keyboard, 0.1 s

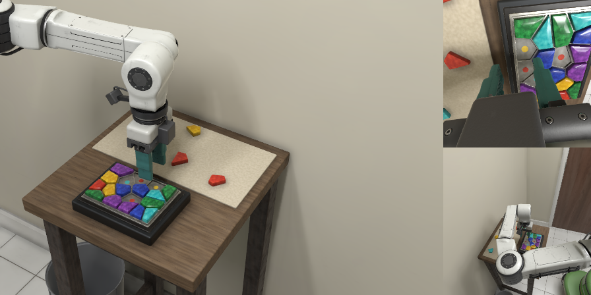R -108 760 875, 0 100 0, -40 0 -92, 43. Base. Camera 836, 3 63 78, 100 -4 0

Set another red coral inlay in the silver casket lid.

> d10 f4 w21 q9
